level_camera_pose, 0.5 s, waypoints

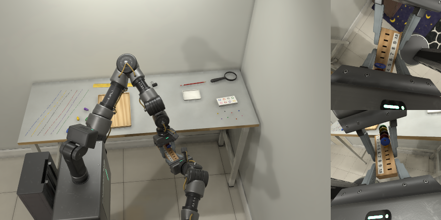R 23 1405 959, -43 53 73, 86 0 51, 50. L 4 1405 993, 18 93 -31, -86 0 -51, 49. Camera 1519, -1 74 68, 100 1 0
R506851490457553573586500551050 L501851498518593469414500449049

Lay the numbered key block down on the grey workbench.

R506851490457553573586500551076 L501851498518593469414500449040
